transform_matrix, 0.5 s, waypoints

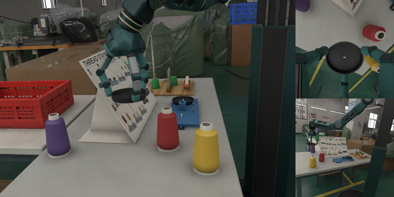R 603 121 948, 0 0 -100, -80 60 0, 84, tips 0 -51 152, 43 25 152, -44 25 153. Base. Camera 878 764 1145, -43 -85 -30, -88 47 -6
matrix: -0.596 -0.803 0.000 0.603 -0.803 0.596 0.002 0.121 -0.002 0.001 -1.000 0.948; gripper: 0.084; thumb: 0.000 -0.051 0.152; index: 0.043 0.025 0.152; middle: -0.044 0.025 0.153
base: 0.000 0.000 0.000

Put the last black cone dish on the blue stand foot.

matrix: -0.596 -0.803 -0.001 0.605 -0.803 0.596 0.002 0.121 -0.001 0.002 -1.000 0.946; gripper: 0.069; thumb: 0.000 -0.042 0.151; index: 0.031 0.020 0.151; middle: -0.031 0.021 0.151
base: -0.064 0.000 0.000
